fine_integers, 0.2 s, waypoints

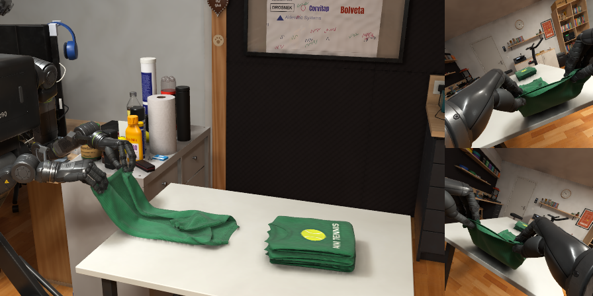R 402 -34 945, 50 46 -74, 77 15 62, 0, tips 15 38 126, 20 52 126, 4 53 126, -13 47 121, -28 48 109. L 402 106 944, 56 -35 -75, -80 0 -59, 1, tips 15 -35 125, 21 -51 126, 3 -51 126, -13 -48 122, -28 -49 109. Base. Camera 1183 -1232 1531, -30 90 -32, 95 32 0
40202,-3436,94500,16412,22640,10682,0,1456,3765,12592,2027,5218,12616,378,5258,12605,-1281,4697,12122,-2763,4844,10948,40244,10619,94446,-18352,20757,-9961,65,1487,-3542,12535,2129,-5080,12580,326,-5133,12562,-1285,-4752,12166,-2783,-4873,10938,0,0,0

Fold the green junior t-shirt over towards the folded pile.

41294,-3382,95621,17297,22539,10075,0,1924,7499,10807,1931,3160,11704,489,4325,12115,-1272,4763,12201,-2755,4841,10948,41304,10656,95561,-18767,21054,-9519,0,1912,-7059,10847,1894,-3137,11701,491,-4202,12075,-1255,-4655,12110,-2775,-4870,10938,-3,-1,0
